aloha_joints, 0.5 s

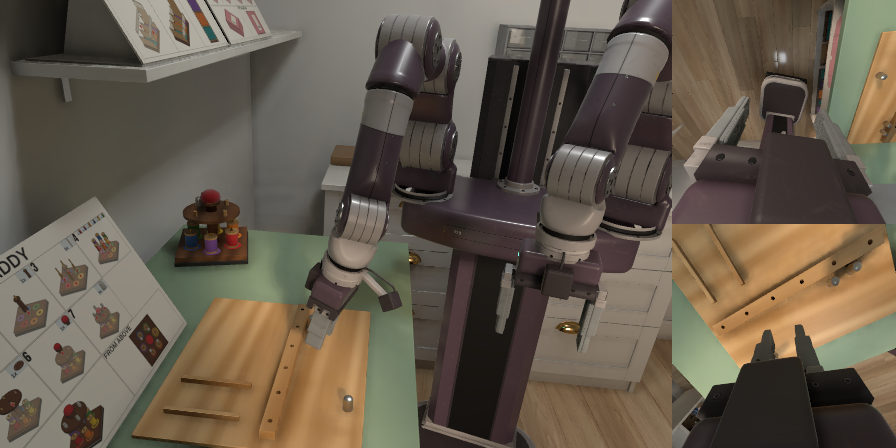R joints 3 16 48 88 -30 32 116, 418 -267 887, -2 -26 -96, -100 5 0, 31. L joints -21 15 24 99 0 41 21, 410 55 983, 0 0 -100, 0 -100 0, 94. Torso joints 711. Base. Camera 1037 -24 1377, -86 -31 -41, -36 93 4
[-0.365, 0.266, 0.425, 1.734, -0.002, 0.716, 0.367, 1.00, 0.051, 0.280, 0.840, 1.530, -0.523, 0.556, 2.025, 0.33, 0.711, 0.000, 0.000, 0.000]

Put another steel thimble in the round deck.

[-0.366, 0.265, 0.426, 1.735, -0.001, 0.716, 0.366, 1.00, -0.122, 0.506, 0.814, 1.325, -0.476, 0.580, 2.122, 0.33, 0.711, 0.000, 0.000, 0.000]
